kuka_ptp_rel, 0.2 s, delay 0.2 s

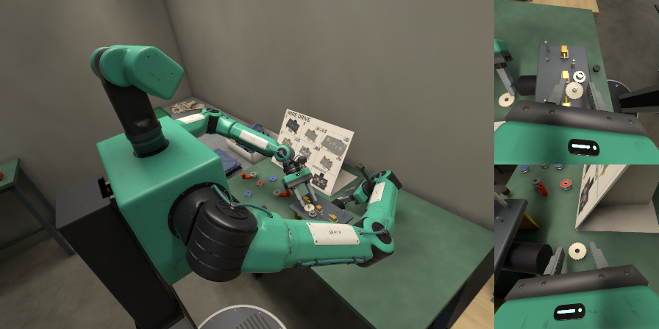R joints 55 12 -61 44 -77 72 -91, 692 -14 38, -18 73 -65, 97 24 1, 51. L joints 70 37 -98 102 -70 38 -56, 501 0 127, -14 -73 -66, -98 19 0, 43. Torso joints 778. Base. Camera -4 -575 851, 37 74 -56, 82 -54 -18

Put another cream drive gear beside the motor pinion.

R: PTP_REL {A1 -0.08, A2 -0.36, A3 0.01, A4 -0.83, A5 0.06, A6 -0.05, A7 -0.60}
L: PTP_REL {A1 2.34, A2 5.08, A3 -2.70, A4 3.66, A5 -3.55, A6 -4.58, A7 7.07}
L: GRIP(65.8)
